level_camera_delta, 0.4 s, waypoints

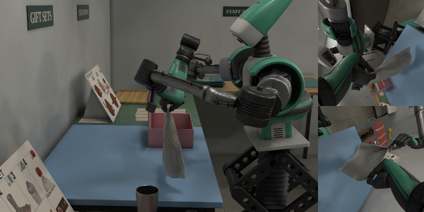R 44 343 1606, -51 84 20, 6 27 -96, 0, tips 14 40 125, 18 51 126, 6 45 63, -10 43 56, -22 42 51. L 38 343 1384, -15 64 75, -99 -8 -13, 0, tips 16 -37 125, 17 -53 126, 6 -44 66, -10 -42 59, -21 -41 53. Base. Camera 644, 0 23 97, 100 -2 0

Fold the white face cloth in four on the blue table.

R500500500t503517494i502485495m500500500r500500500l501499501 L500500500t499489497i502509497m500500500r500500500l500499499 B500500500
